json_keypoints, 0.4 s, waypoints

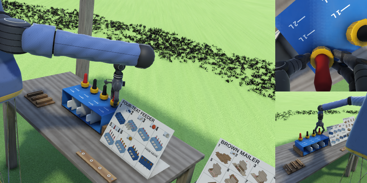R 759 -314 181, 0 0 -100, 76 66 0, 48, tips 0 -35 176, 15 36 178, -15 34 178. Base. Camera -664 -1280 1093, 79 45 -43, 55 -83 14
{"arm": {"points": [758.6, -314.6, 301.5, 733.3, -336.3, 181.3, 784.5, -291.9, 181.6], "thumb": [0.0, -35.3, 176.2], "index": [15.2, 36.3, 177.9], "middle": [-15.2, 33.6, 178.1]}, "base": [0.0, 0.0, 0.000]}

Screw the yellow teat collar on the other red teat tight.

{"arm": {"points": [758.2, -314.3, 302.0, 732.4, -319.9, 181.9, 784.3, -308.1, 182.0], "thumb": [0.0, -22.1, 172.9], "index": [15.2, 23.6, 175.2], "middle": [-15.2, 22.0, 175.3]}, "base": [0.0, -0.3, -0.001]}
